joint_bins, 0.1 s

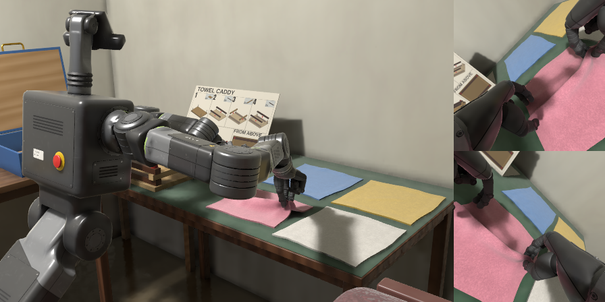R joints 118 99 -118 121 -110 49 -158, 414 -421 800, -1 0 -100, 99 13 -1, 2, tips 16 41 123, 23 59 125, 8 58 124, -10 43 56, -22 42 51. L joints 88 -17 -90 84 41 -90 87, 422 -233 801, 0 0 -100, -98 22 0, 36, tips 15 -21 124, 24 -73 125, 7 -72 125, -10 -41 66, -22 -39 60. Torso joints 181. Base. Camera -674 -1133 1349, 73 62 -29, 64 -77 -3

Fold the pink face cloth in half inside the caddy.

128 128 128 128 128 128 128 0 128 128 128 128 128 128 128 128 128 128 128 128 128 128 128 128 128 128 128 128 128 128 116 128 128 128 128 128 128 128 128 128 128 128 128 128 128 128 128 128 128 128
